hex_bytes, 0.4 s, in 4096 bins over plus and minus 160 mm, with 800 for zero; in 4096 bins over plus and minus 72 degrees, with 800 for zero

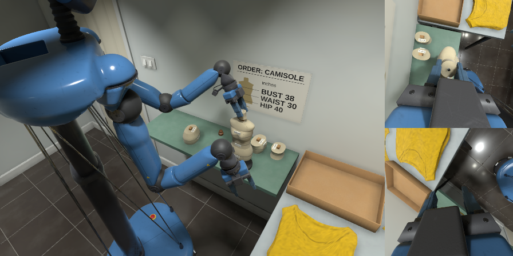R 126 755 563, 37 93 -5, -93 36 -11, 62. L 171 627 899, 37 88 -29, -61 0 -79, 36. Base. Camera 1778, -6 61 79, 99 10 0

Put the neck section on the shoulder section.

80080080080080080055E7D17F88557F57FA802BE9800800800
